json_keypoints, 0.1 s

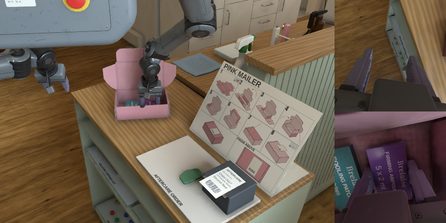R 497 -223 20, 17 0 -99, -2 -100 0, 54. L 402 123 187, 50 -2 -87, -5 -100 0, 56. Base. Camera -698 -139 801, 82 -11 -56, -13 -99 1
{"right": {"points": [476.0, -222.7, 138.4, 497.3, -185.8, 20.2, 495.8, -260.1, 20.1]}, "left": {"points": [342.2, 126.3, 291.1, 399.8, 85.2, 186.9, 403.8, 161.4, 187.0]}, "base": [0.0, 0.0, 0.000]}

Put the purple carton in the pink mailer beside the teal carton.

{"right": {"points": [475.9, -222.7, 138.4, 497.3, -180.9, 20.2, 495.7, -265.0, 20.1]}, "left": {"points": [342.2, 126.3, 291.0, 399.8, 85.1, 186.8, 403.8, 161.3, 186.9]}}
